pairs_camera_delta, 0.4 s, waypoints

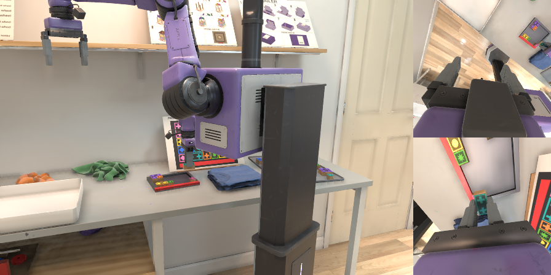R -82 117 1361, 0 97 23, -29 -22 93, 24. L -430 -234 918, 0 97 23, 72 -16 67, 94. Base. Camera 526, 0 -97 -23

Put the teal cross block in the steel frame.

R: position x=-21 y=+39 z=-21 rotation rx=-0.3 ry=-7.4 rz=-1.1 grip=-7 | L: position x=+0 y=+0 z=+0 rotation rx=+0.0 ry=+0.0 rz=-0.1 | base forward=+0 left=+0 turn_left=+0.0
